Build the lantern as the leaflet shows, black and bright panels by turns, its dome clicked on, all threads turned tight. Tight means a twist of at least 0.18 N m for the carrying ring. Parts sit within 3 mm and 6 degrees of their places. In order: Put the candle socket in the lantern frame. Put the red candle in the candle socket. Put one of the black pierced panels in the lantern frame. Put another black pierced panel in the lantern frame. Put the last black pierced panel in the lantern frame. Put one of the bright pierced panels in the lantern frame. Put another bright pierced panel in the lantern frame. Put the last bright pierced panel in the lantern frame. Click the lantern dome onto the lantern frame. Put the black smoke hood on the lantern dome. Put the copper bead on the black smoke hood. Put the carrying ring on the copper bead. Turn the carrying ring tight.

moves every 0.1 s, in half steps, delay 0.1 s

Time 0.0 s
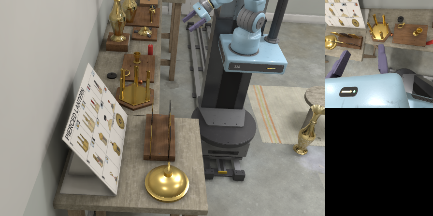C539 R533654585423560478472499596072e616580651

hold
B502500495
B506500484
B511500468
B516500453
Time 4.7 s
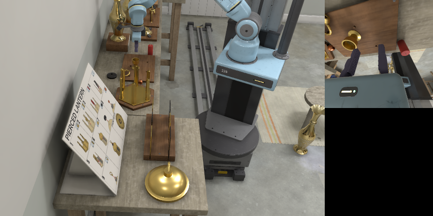C539 R481719643500600500498500600046e542619667

R495504435500486500500
R497508451500488500500
R499510476
R499512490
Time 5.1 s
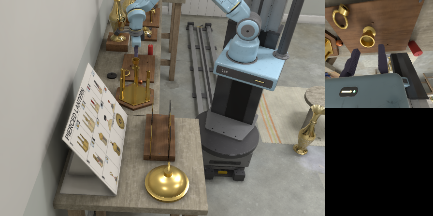C539 R480720629500600500488500599046e539620659

R500510498
R500506500
hold
hold
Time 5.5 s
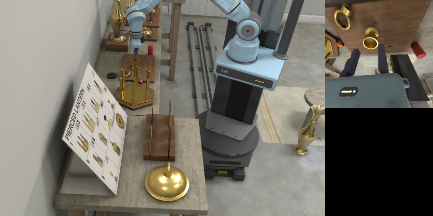C539 R480721629500600500488500599046e539621659

hold
R500512500
R500524500
R500530498
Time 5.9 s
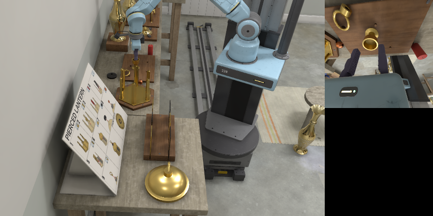C539 R480723629500600500488500599046e538622659

R500530498
R500528498
R500520496
R502510496
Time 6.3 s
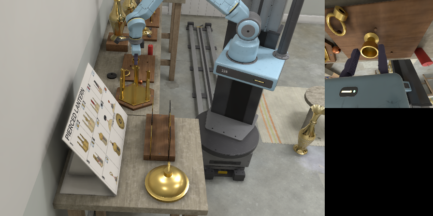C539 R480730628500600500488500599046e536625659

hold
R500502500
R500500500500500500483
R500500500
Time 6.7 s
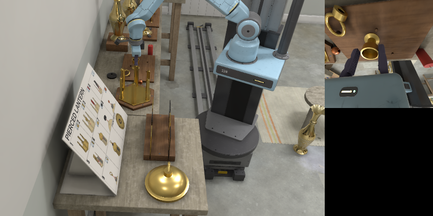C539 R481731628500600500488500599046e535626658

hold
hold
hold
hold
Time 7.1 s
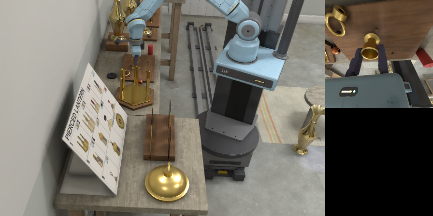C539 R481730628500600500488500599037e535626658

R500500500500500500490
hold
hold
hold
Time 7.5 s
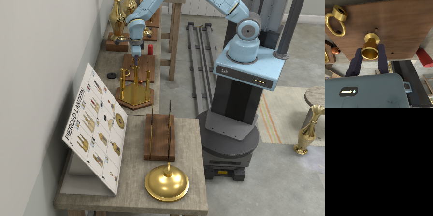C539 R481730628500600500488500599036e535626658

hold
Re499504510
Re498510520
Re498512522
R500498500e500510520
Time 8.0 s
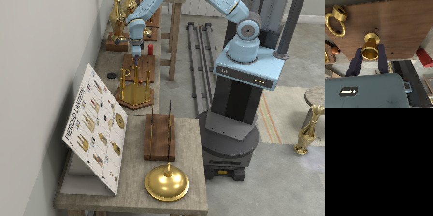C539 R481730628500600500488500599036e535627660

R500482500
R500462500
R500434500
R498412500500500502500
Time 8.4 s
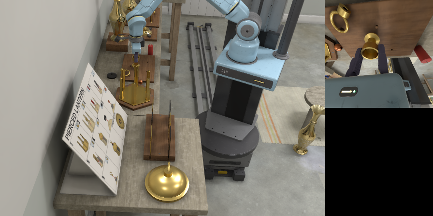C539 R480722628500600500488500599036e538624663

R497410490497498510500
R496422481496496520500
R495452475495496530500
R495478471496494536500
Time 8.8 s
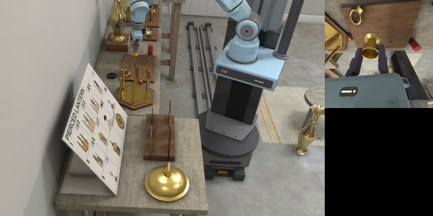C539 R480707625489599498486500599036e545615663

R493492469496494536500
R493490469494494536500
R493490469494494536500
R495490471494496534500
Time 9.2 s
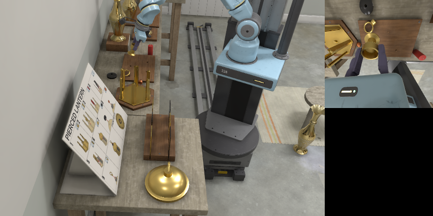C539 R478704619463593494482499598036e551607658

R497492475495496524500
R500494484497496512500
R499498492497498508500e504494480
R499498492499498508500
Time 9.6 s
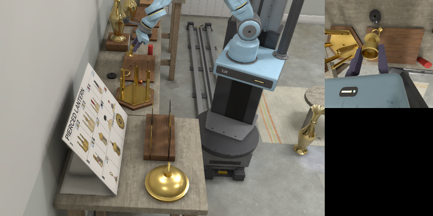C539 R477703614449586490479499598036e555602647

R499496492499498508500
R499496492499500506500
R501496490497500506500
R501498492499498506500
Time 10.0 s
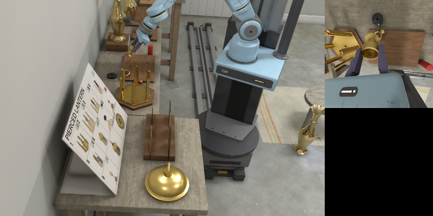C539 R477703612444582488478499598036e557600639

R501496492499498506500e503498488
R499496494497500506500e503498494
R500496482497498508500e497502508
R498492464496494516500e489508529
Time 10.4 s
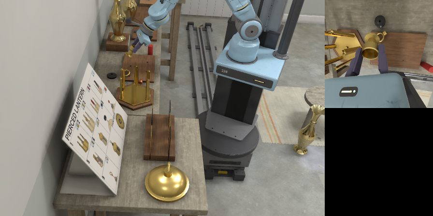C539 R477702610441580487477499597036e558600637

R496486447496490522500e484512538
R497484439496488518500e488510515
R501486440500488504500e501500470
R503488440503488492500e515492435
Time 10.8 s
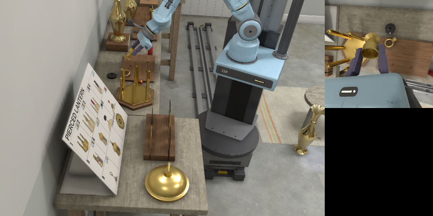C539 R477700599434572481470498595036e555602642

R502492446503490488500
R502498466503494488500
R502494478503496492500
R500494484503498492500
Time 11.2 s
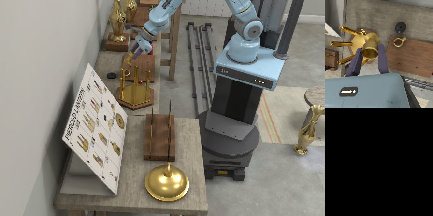C539 R477698589442578478463498593036e561600621

R500494484503498492500
R500492480503496492500
R502494486503498492500
R502496486505498489500
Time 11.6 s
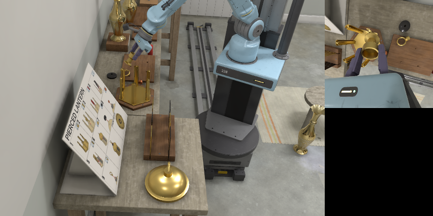C539 R478697585447582479461499592036e566602605

R503496476510496479500
R505498472513494471500
R507498473516494468500
R507496475516496468500
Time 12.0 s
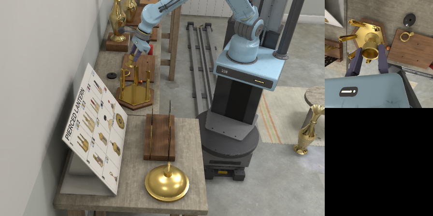C539 R479697580462591484457498590036e568607595

R507496473516496468500
R507504475516496466500
R505528476516496468500
R504556478513494471500
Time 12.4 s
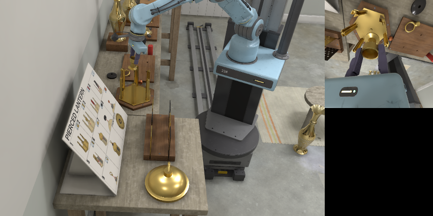C539 R480697574486599495454498589036e563616588

R504582484508496481500
R503590492503500490500
R502580496
R500558500
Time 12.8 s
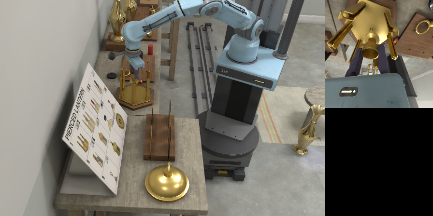C539 R481715571499600501452499588036e555629583

R500534502
R500518500
R500508500
hold
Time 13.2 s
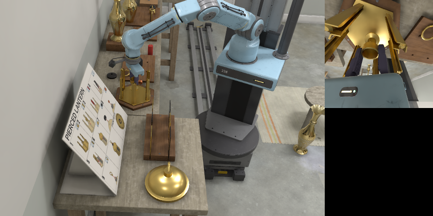C539 R481722571499600500452499588036e553633582

hold
hold
R502506496
R507514493
R507516491
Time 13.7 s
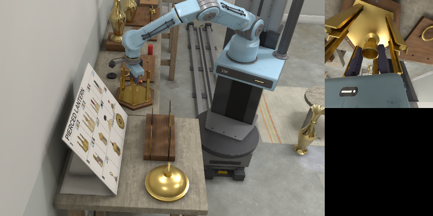C539 R481724571499600500452499588036e553634581

R505516492
R502518496
R500518498
R500518500
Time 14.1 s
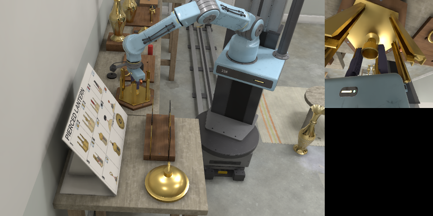C539 R482727570499600500452499588036e553636580

R500516500
R500510500
hold
hold
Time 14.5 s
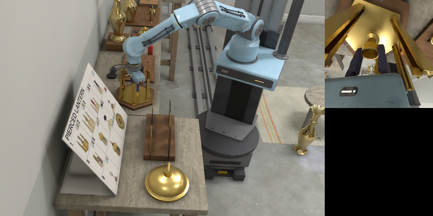C539 R482730569499600500452499588036e552637580

R500508500500498500510
R500508500500498500509
hold
hold
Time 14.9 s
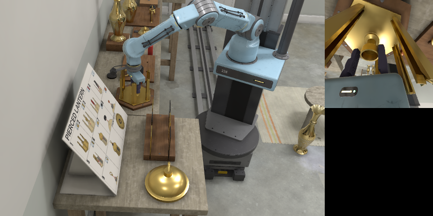C539 R482731569499600500451499587045e552638579

R500490502
R498474504
R498448504
R500424502
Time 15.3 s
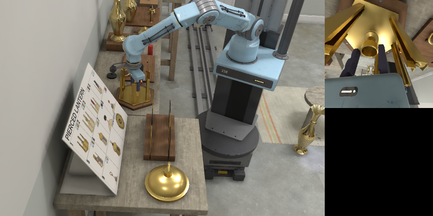C539 R482727570499600500451499587045e553636580

R502404504500502500500
R503398512500504502500
R508420535499506506500
R514450568497512510500
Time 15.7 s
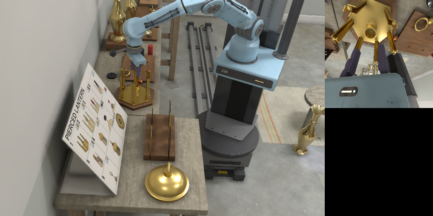C539 R482705574497600500454498589045e559623585

R520484593496518514500e528442533
R521510601498520516500
R523520599498518516491
R521522599496518514500
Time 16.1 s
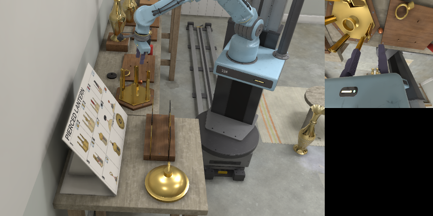C539 R486704592487599499465496594045e563614590

R523522603496520514500
R523520601498518516500
R523520599498518516500
R521522601496520516500
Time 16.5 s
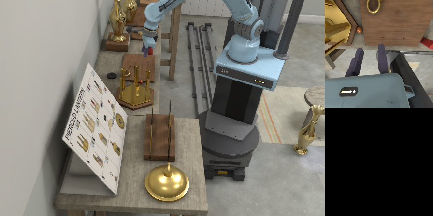C539 R492709617474596499481495598036e564606602

R520520595496518516500
R519516585498514514500
R516514576499514512500e487482579
R513512562497512510500e488488569
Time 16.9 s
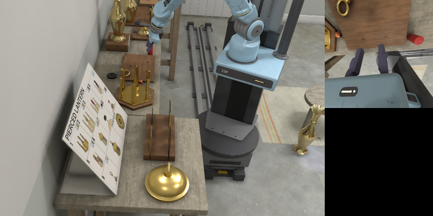C539 R495713635464593501493496600036e562602615

R509510545497508506500e493490562
R508508535500506504500e494492558
R508506535499506506500e495496542
R508506535499506506500
